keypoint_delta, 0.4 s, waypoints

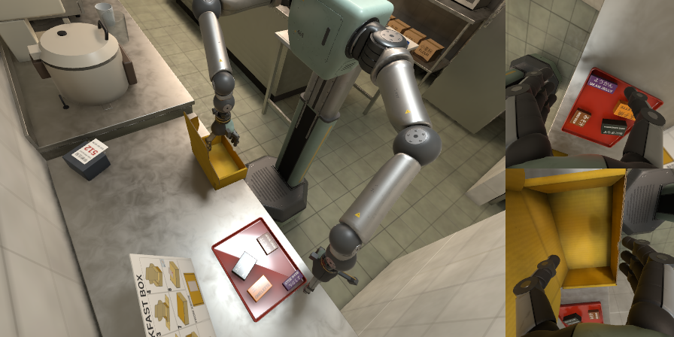R -13 847 711, 0 100 -1, 86 0 51, 96, tips 0 -57 145, 23 56 146, 0 56 147, -23 56 146. L 340 858 198, 7 100 4, -56 8 -83, 109, tips 0 65 145, 23 -62 147, 0 -62 147, -23 -62 147. Base. Camera 1780, 12 81 57, 99 -15 0

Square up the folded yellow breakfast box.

R486552491497499497502499506t500500500i500500500m500500500r500500500 L500500500497501496502500503t500500500i500500500m500499500r500500500 B500500500
